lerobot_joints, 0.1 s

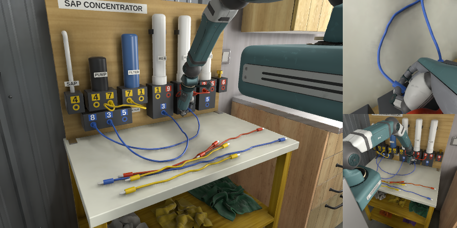R joints 8 78 62 17 -121, 738 -133 71, 52 -59 -61, -5 70 -72, 0, tips 21 36 106, 18 58 108, 7 45 62. Torso joints 877. Camera -136 478 404, 82 -48 -32, -51 -86 1
{"j1.pos": 8.1, "j2.pos": 78.1, "j3.pos": 62.2, "j4.pos": 16.8, "j5.pos": -121.2, "grip.pos": 0, "thumb_x.pos": 20.6, "thumb_y.pos": 35.9, "thumb_z.pos": 105.7, "index_x.pos": 18.4, "index_y.pos": 57.7, "index_z.pos": 107.5, "middle_x.pos": 6.8, "middle_y.pos": 45.1, "middle_z.pos": 62.2, "t1.pos": 876.8}

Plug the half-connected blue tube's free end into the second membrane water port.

{"j1.pos": 8.2, "j2.pos": 78.4, "j3.pos": 61.3, "j4.pos": 17.5, "j5.pos": -121.2, "grip.pos": 0, "thumb_x.pos": 20.2, "thumb_y.pos": 52.0, "thumb_z.pos": 96.4, "index_x.pos": 22.3, "index_y.pos": 42.2, "index_z.pos": 97.8, "middle_x.pos": 6.8, "middle_y.pos": 45.1, "middle_z.pos": 62.1, "t1.pos": 876.8}
